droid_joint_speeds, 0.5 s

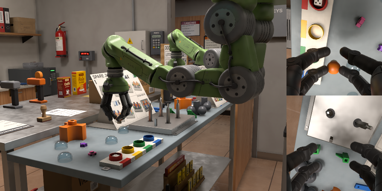R joints 29 8 88 21 111 158 63, 500 -426 1046, 0 0 -100, 94 34 0, 53, tips 18 -35 147, 18 35 147, -18 35 146, -18 -35 146. L joints -7 -13 91 38 111 159 -53, 502 142 997, -1 0 -100, 99 16 -1, 14, tips 19 16 145, 18 -14 145, -18 -17 147, -18 16 146. Torso joints 722. Base. Camera -114 1048 1241, 48 -86 -15, -88 -48 -2

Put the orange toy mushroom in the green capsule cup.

[0.00, -0.01, 0.01, 0.00, 0.00, 0.00, 0.00, 0.57, 0.000, 0.000, 0.000, 0.000, 0.000, 0.000, 0.000, 0.000, 0.000, 0.000, 0.000, 0.000, -0.08, -0.25, 0.07, 0.18, -0.02, 0.02, 0.07, 0.89, 0.000, 0.000, 0.000, 0.000, 0.000, 0.000, 0.000, 0.000, 0.000, 0.000, 0.000, 0.000, 0.000, 0.000, 0.000, 0.000]
